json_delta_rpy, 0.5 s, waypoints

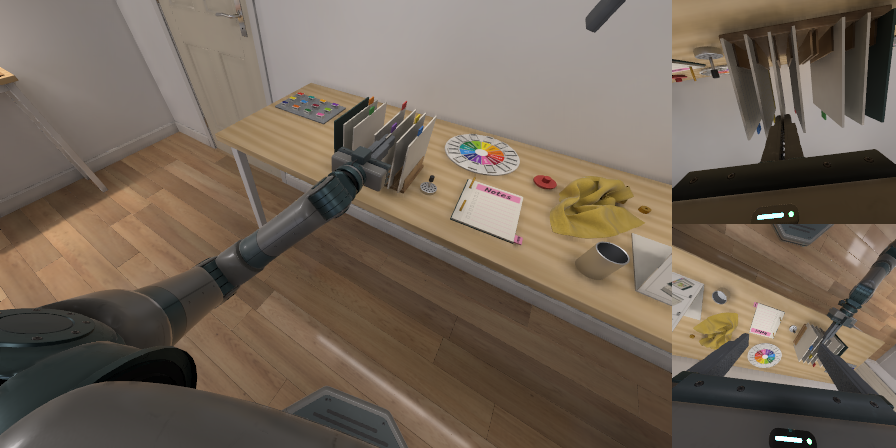R 555 -198 435, 27 18 -94, -3 98 18, 128. L 736 91 147, 96 -27 -1, 27 96 0, 3. Base. Head 19 49. Camera 129 25 510, 62 21 -76, 32 -95 0

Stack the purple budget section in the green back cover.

{"right": {"position": {"x": -0.1, "y": -0.1, "z": 0.0}}, "left": {"position": {"x": -17.9, "y": 6.4, "z": 188.3}, "rotation": {"roll": -0.5, "pitch": -0.4, "yaw": -0.6}, "grip": 0.00}, "base": {"forward": 0.2, "left": 0.0, "turn_left": 0.0}}
